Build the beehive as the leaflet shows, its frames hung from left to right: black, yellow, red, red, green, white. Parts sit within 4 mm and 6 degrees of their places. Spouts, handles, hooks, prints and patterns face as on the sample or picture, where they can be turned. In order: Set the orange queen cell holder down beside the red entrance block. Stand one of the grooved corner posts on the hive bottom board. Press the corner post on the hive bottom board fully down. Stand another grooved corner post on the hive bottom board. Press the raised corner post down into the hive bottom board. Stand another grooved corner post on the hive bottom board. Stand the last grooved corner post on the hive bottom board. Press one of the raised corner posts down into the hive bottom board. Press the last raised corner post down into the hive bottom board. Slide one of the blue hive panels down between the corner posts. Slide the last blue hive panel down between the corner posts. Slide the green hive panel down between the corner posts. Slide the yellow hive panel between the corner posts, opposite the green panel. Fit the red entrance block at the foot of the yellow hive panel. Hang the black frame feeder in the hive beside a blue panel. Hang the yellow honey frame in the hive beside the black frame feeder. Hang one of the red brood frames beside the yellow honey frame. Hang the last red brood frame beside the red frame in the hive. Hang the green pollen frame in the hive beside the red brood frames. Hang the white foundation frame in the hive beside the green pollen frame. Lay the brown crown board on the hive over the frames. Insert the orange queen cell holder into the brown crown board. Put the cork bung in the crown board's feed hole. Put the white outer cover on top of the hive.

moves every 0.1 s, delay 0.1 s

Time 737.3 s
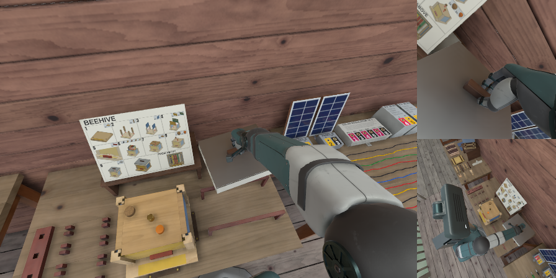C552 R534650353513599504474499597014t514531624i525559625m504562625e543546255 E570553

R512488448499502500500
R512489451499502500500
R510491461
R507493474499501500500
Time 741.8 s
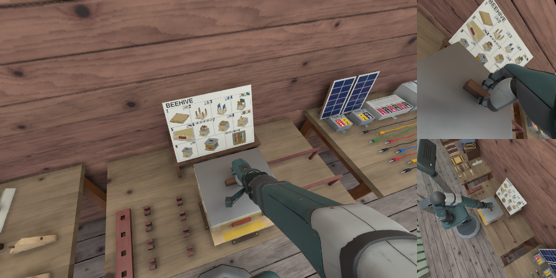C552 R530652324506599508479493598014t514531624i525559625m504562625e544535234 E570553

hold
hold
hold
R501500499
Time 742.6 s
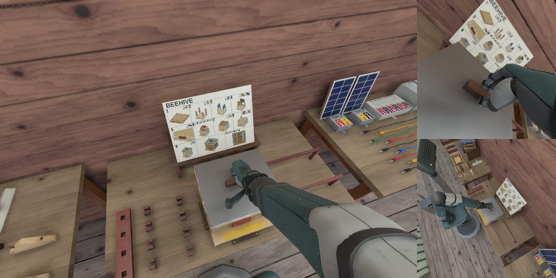C552 R530653324506599509479493597014t514531624i525559625m504562625e544535235 E570553

R500504500
R500505499
R500505499
R500505499
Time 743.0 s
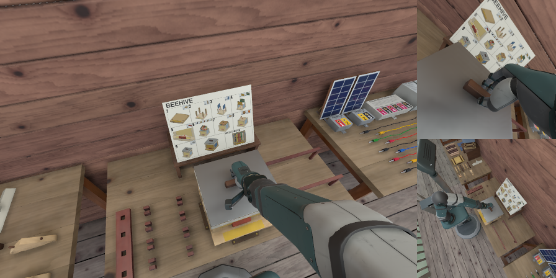C552 R530656324506599509479493597014t514531624i525559625m504562625e543536238 E570553

R500504500
R501502500
hold
hold
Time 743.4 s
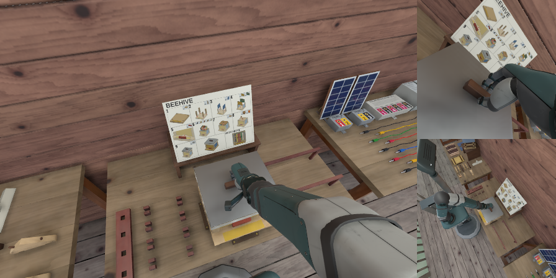C552 R530658324506599509479493597014t514531624i525559625m504562625e543537240 E570553

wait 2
R500501499t503516495i498490497m500494498
Rt500499500i500499500m500499500
R500500499t500498500i500502500m500502500
Rt500496500i500504500m500504500
Rt501491500i501511500m500510500
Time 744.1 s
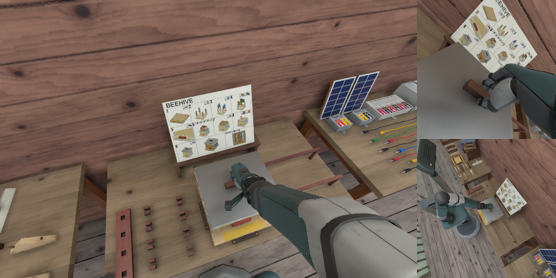C552 R530658324506599509479493597018t514529624i525561626m504563626e543537240 E570553

Rt501479500i499524499m500517499
Rt501471500i498531500m500528500
Rt501475500i498527500m500523500
Rt500484500i497515500m500518500
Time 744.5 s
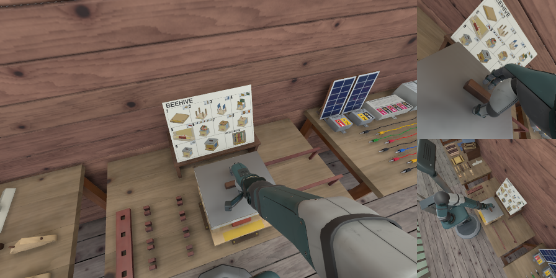C552 R531658324506599509479493597067t515505625i524589626m504587626e543537240 E570553

Rt500493500i497506499
hold
Ri499501500
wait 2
R500495500
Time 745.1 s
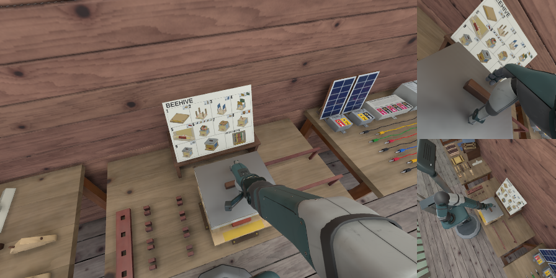C552 R530658324506599509479493597090t515494624i521600625m504599626e543537240 E570553

R500486500
R500477497
R501471493
R502466487
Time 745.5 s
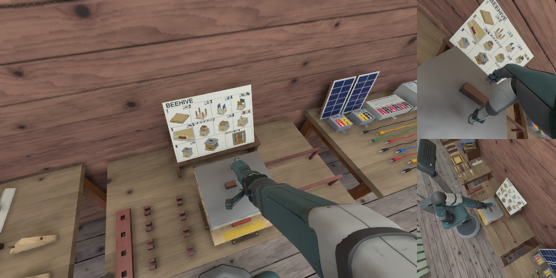C552 R531652323506599509479492597090t515494625i521599626m504599626e544535236 E570553

R503460480
R503462478
R502470482
R502482490
